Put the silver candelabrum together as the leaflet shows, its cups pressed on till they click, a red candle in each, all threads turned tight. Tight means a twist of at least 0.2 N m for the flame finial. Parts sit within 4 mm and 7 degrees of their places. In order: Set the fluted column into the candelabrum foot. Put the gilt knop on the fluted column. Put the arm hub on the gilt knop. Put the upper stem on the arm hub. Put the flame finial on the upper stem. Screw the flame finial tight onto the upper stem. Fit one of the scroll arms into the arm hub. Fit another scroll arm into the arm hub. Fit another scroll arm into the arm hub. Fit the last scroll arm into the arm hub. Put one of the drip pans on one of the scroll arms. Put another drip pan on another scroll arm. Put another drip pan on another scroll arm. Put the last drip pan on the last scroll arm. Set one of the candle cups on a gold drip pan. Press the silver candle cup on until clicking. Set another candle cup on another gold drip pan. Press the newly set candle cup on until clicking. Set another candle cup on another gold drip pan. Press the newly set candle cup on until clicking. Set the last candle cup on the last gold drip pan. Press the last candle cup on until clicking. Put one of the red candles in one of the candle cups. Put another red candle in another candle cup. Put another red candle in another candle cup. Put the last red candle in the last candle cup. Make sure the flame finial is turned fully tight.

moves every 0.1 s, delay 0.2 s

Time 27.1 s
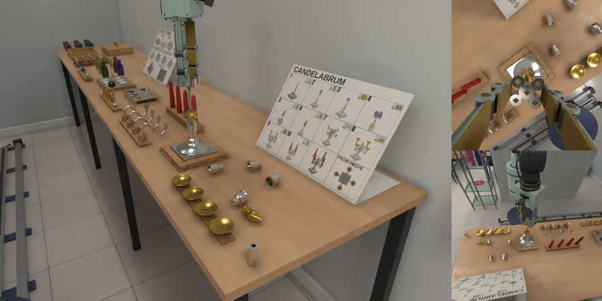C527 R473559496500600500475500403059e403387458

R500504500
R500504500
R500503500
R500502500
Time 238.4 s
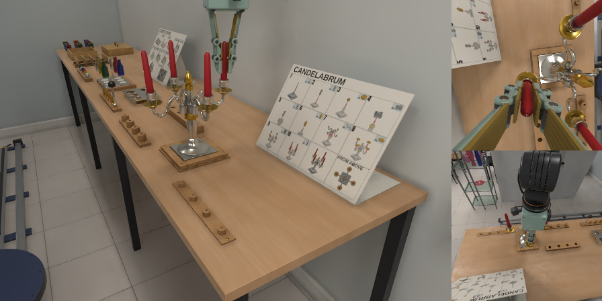C527 R500555511496600499404496474017e402414492

hold
R500500500
hold
hold
hold
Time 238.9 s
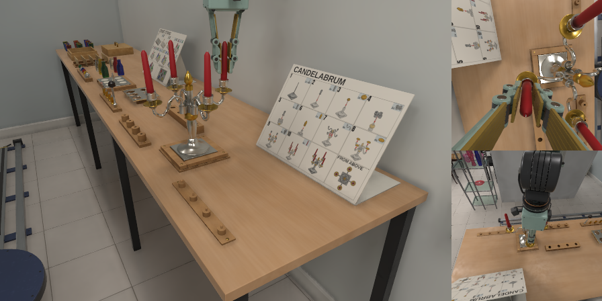C527 R500556512496600499404496474029e402414492

hold
hold
R496493512
R490485524
R479477529500499499500
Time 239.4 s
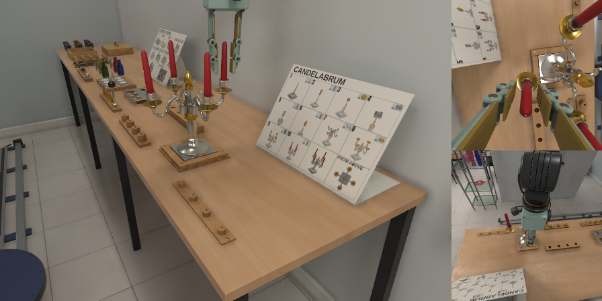C527 R500555512496600499404496474044e402414492

R471473524
R467468501500500499500
R468466476501500499500
R467464464
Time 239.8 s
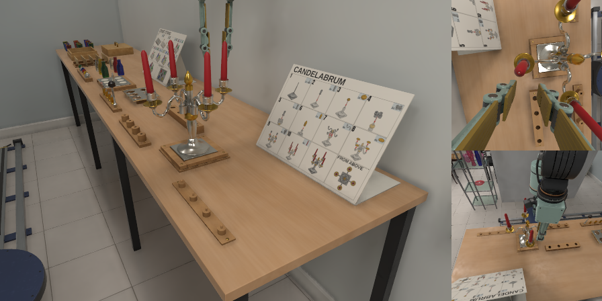C527 R492547522497600499404497473044e394405498

R468463466501500501500
R468463473500501501500
R469464479
R475472486
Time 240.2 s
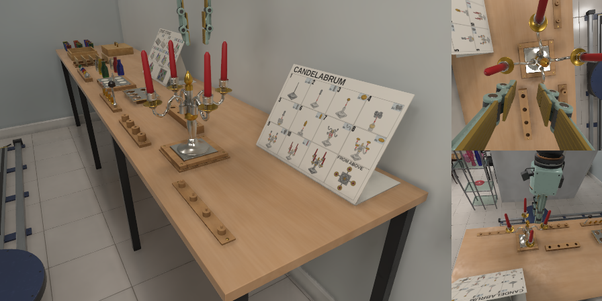C527 R477531511501600500404501473044e378385489

R483481492
R491491496
R498497499
hold
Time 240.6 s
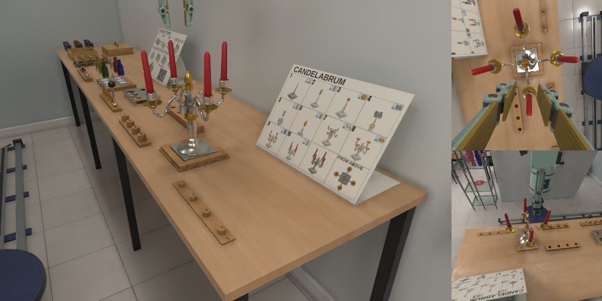C527 R466519505502600501403502474044e365374484

R500501500500500501500
hold
hold
R503510497500499500503
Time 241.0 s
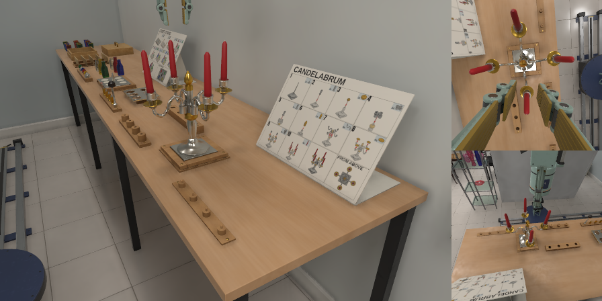C527 R465518504500600500403500474044e365374484

R506520493500499500503
R510532489500499500503
R512538487
R512543487
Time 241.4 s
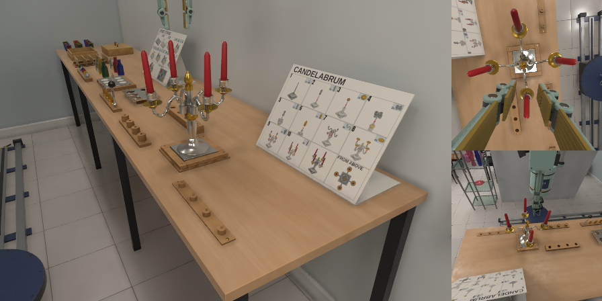C527 R467523503500600500404500473046e368376484

R511544489500499499500
R507542493
R504539496
R502535498
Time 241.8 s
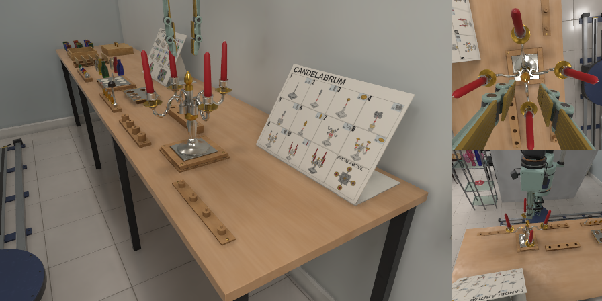C527 R472541497499600500404499472047e379385482

R501530498
R499522499
R499514500
R500506500
